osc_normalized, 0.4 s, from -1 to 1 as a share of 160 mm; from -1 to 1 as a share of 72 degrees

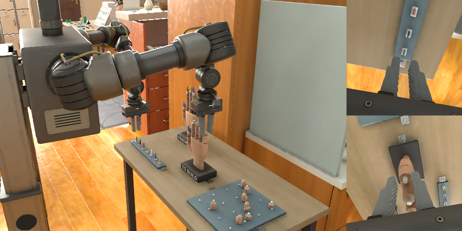R 537 -83 207, 0 0 -100, -99 -13 0, 24. L 377 290 86, 0 0 -100, -99 -13 0, 15. Base. Camera -25 -1089 749, 36 85 -39, 92 -40 -1

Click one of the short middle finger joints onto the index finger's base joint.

[0.171, -0.419, -0.014, 0.002, -0.001, 0.001, 0.52, 0.000, 0.000, 0.000, 0.000, 0.000, 0.000, 0.73, 0.000, 0.000, 0.000]
